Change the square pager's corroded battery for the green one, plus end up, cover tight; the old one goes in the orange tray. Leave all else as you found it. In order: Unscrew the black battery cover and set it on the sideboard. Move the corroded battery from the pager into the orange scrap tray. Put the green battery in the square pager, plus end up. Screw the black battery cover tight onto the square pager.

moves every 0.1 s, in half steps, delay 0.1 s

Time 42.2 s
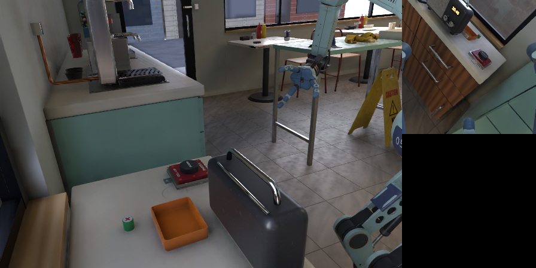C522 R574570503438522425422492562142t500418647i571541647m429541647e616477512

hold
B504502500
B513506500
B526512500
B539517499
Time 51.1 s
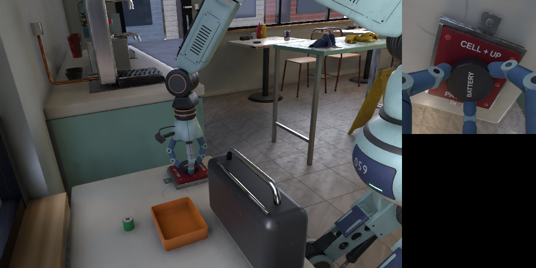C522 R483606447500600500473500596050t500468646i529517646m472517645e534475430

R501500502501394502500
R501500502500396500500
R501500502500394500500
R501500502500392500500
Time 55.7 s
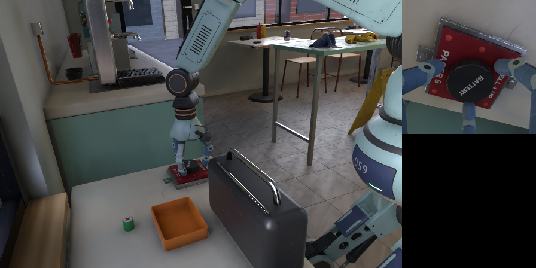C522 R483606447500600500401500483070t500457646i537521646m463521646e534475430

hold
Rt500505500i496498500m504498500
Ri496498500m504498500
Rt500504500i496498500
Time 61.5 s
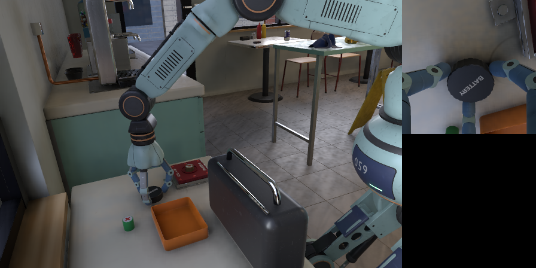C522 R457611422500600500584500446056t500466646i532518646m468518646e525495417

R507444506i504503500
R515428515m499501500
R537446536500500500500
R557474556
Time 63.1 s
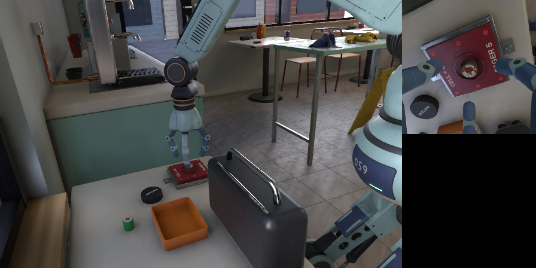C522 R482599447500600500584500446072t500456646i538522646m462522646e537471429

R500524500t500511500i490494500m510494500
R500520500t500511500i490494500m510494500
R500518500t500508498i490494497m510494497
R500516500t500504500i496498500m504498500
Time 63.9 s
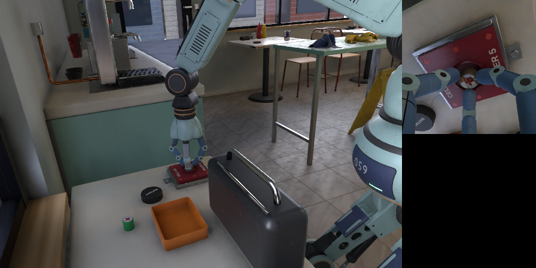C522 R483606447500600500584500446017t500482643i513507642m487508642e534475430

Rt500492504i508505505m492504505
Rt500503499i495497499m504497499
Rt500507498i490494497m510494497
Rt500504500i497498500m503498500
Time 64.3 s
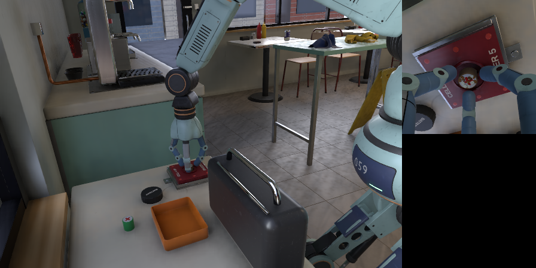C522 R482606447500600500584500446029t500476646i518511645m481511645e534475430

Rt500501502i499500502m501500502
Rt500498501i501501501m499501501
Rt500505498i493496497m508496497
Rt500511495i486492493m514492493
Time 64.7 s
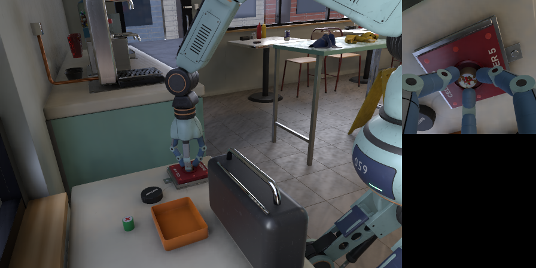C522 R482606447500600500584500446023t500478646i515509646m484509646e534475430

Rt500513495i484491492m516491492
hold
hold
Rt500507497i491495495m510494495
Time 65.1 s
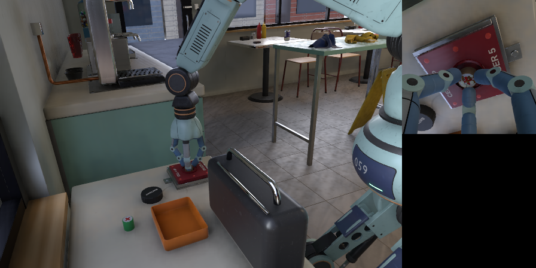C522 R483605447500600500584500446019t500481646i514508645m486508646e534475430

Rt500503499i496498498m504497498
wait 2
R498488501
R497472499
R499448492i495497498m506497498
R500436478501496502500t500503499i496498499m504498499
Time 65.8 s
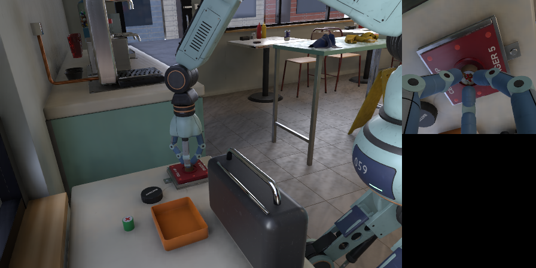C522 R482603447500600500584500446013t500483645i511507644m488506644e536473430

R496450445501488502500t500503499i496497499m504498499
R491472408499482503500t500500502i501501503m499501503
R488492390500478504500t500500502i502501503m499501503
R487500388500476504500t500500502i501500503
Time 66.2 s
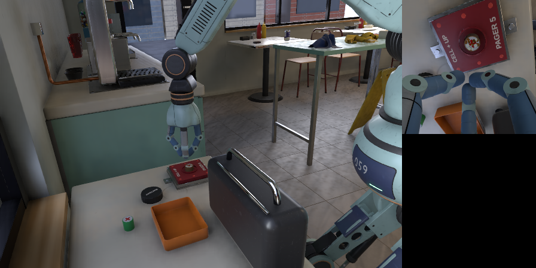C522 R481592433498600500589502455008t500485645i509505645m491505645e540465420

R492500425499484503500t500503501i498499501m503499501
R497500473t500504500i497498500m504498500
R499500498498500501500t500505500i496498500
R501502502t500505500i496498500m504497500
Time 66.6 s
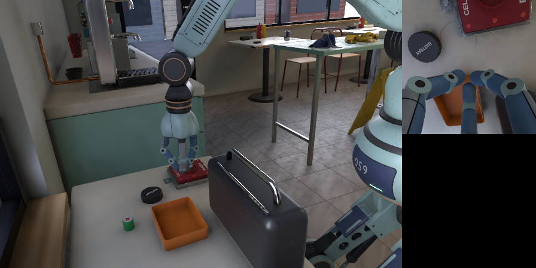C522 R479592420496600500593504463005t500487647i508505647m492505647e540465415

Rt500504500i496498500
R500500500i498499500m501499500
R500500511500502500500t500488500i512507499m488507499
R502504525500506500500t500481500i519511499m481511499
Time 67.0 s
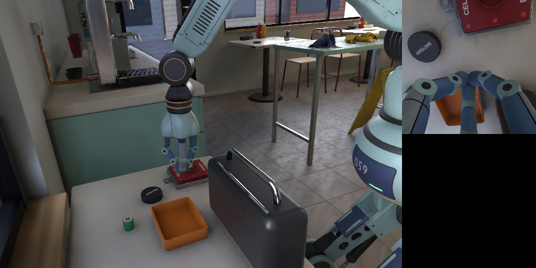C522 R479592420496600499593504463001t500491647i507504648m493504648e540465416

R507508551501510497500t500481500m482511499
R510512579500516496500
R509514594500518496500
R511514597500518496500
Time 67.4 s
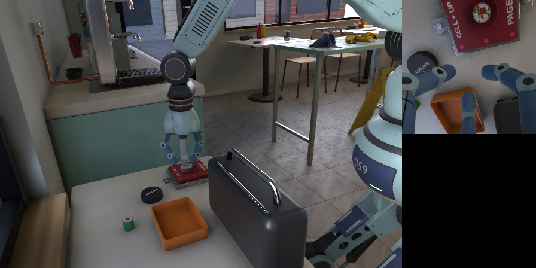C522 R481594434498600500589502455042t500471647i525514647m475514646e539467423

R508520575500516496500
R505528543501510497500
R501522517
R501510506
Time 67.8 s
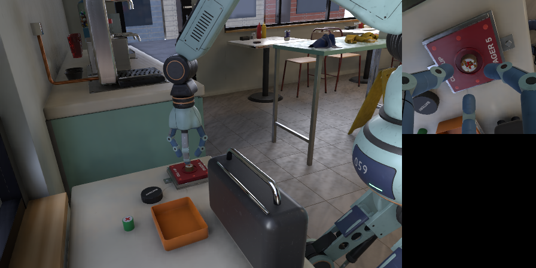C522 R482598447500600500585500447044t500470647i526515647m474515646e537470429

hold
hold
R499502498t500502500i499499500m501500500
R499510498t500503499i496498499m503498499
R500520500t500507498i492496497m507496498
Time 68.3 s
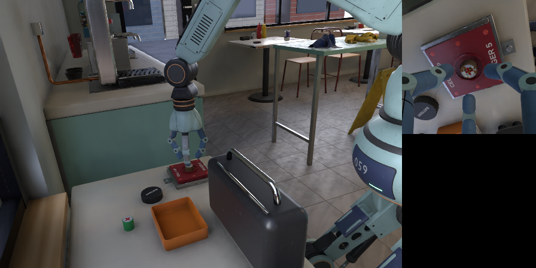C522 R482600447500600500585500447043t500471647i525514647m474515646e536472429

R500522500t500501500i499500500m501499500
R500520500t500499501
R500516500t500497501
R500514500
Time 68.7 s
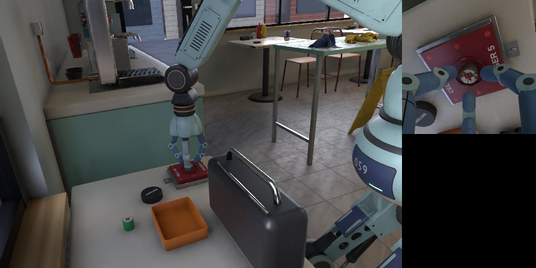C522 R482604447500600500585500447036t500474646i522513646m477513646e535474430

R498508501
hold
R500500500
hold
